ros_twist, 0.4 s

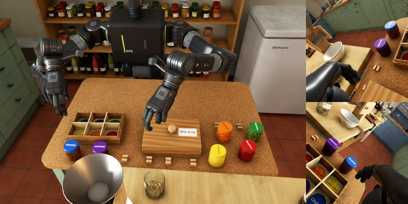R 571 -209 993, 6 2 -100, 97 23 6, 85, tips 15 -2 125, 24 97 126, 6 97 125, -10 40 66, -21 39 59. L 634 153 997, 3 -5 -100, -84 54 -5, 60, tips 15 -9 124, 24 -84 125, 7 -85 125, -10 -40 66, -21 -39 60. Base. Camera 1209 225 1590, -75 -10 -66, -11 99 -3

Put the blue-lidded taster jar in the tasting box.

right_twist: {linear: {x: 0.095, y: 0.041, z: -0.006}, angular: {x: -0.02, y: 0.05, z: -0.11}}
right_gripper: {position: 0.079}
right_thumb: {thumb_x: 0.000, thumb_y: -0.007, thumb_z: -0.005}
right_index: {index_x: 0.000, index_y: -0.006, index_z: 0.000}
right_middle: {middle_x: 0.000, middle_y: -0.003, middle_z: 0.000}
right_ring: {ring_x: 0.000, ring_y: 0.003, ring_z: 0.000}
right_little: {little_x: -0.001, little_y: 0.000, little_z: 0.003}
left_twist: {linear: {x: 0.037, y: 0.148, z: -0.007}, angular: {x: 0.04, y: 0.04, z: 0.37}}
left_gripper: {position: 0.065}
left_thumb: {thumb_x: 0.000, thumb_y: 0.004, thumb_z: 0.000}
left_index: {index_x: 0.000, index_y: -0.005, index_z: 0.000}
left_middle: {middle_x: 0.000, middle_y: -0.004, middle_z: 0.000}
left_ring: {ring_x: 0.000, ring_y: 0.000, ring_z: 0.000}
left_little: {little_x: 0.000, little_y: 0.000, little_z: 0.000}
cmd_vel: {linear: {x: 0.000, y: 0.000}, angular: {z: 0.000}}
